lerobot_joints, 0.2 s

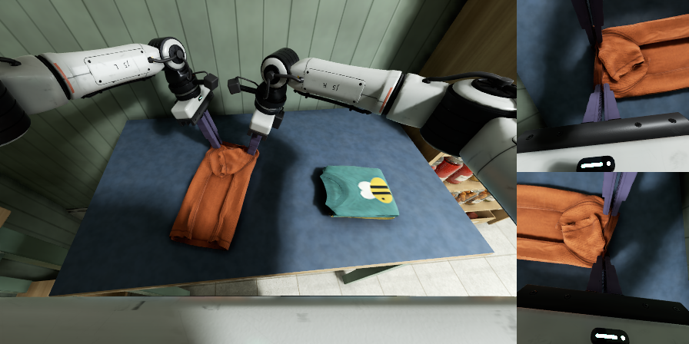R joints 82 12 -90 68 -91 72 -21, 550 18 29, 6 24 -97, 97 -23 0, 4. L joints 89 23 -101 59 -70 75 -72, 577 129 29, -7 -25 -97, -97 23 1, 6. Torso joints 320. Base. Head 0 54. Camera 143 0 479, 58 0 -81, 0 -100 0
{"right_j1.pos": 82.4, "right_j2.pos": 11.5, "right_j3.pos": -90.2, "right_j4.pos": 68.0, "right_j5.pos": -91.1, "right_j6.pos": 72.2, "right_j7.pos": -20.7, "right_grip.pos": 3, "left_j1.pos": 88.6, "left_j2.pos": 23.4, "left_j3.pos": -101.4, "left_j4.pos": 58.7, "left_j5.pos": -70.1, "left_j6.pos": 74.7, "left_j7.pos": -71.8, "left_grip.pos": 5, "t1.pos": 320.4, "forward.pos": 0.0, "left.pos": 0.0, "turn_left.pos": 0.0, "pan.pos": -0.1, "tilt.pos": 54.4}

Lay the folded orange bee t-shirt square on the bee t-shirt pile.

{"right_j1.pos": 82.7, "right_j2.pos": 14.1, "right_j3.pos": -90.7, "right_j4.pos": 72.3, "right_j5.pos": -92.8, "right_j6.pos": 71.2, "right_j7.pos": -15.8, "right_grip.pos": 1, "left_j1.pos": 88.3, "left_j2.pos": 21.6, "left_j3.pos": -100.8, "left_j4.pos": 57.1, "left_j5.pos": -70.3, "left_j6.pos": 74.7, "left_j7.pos": -74.7, "left_grip.pos": 6, "t1.pos": 320.4, "forward.pos": -0.1, "left.pos": 0.0, "turn_left.pos": 0.0, "pan.pos": -0.1, "tilt.pos": 54.4}
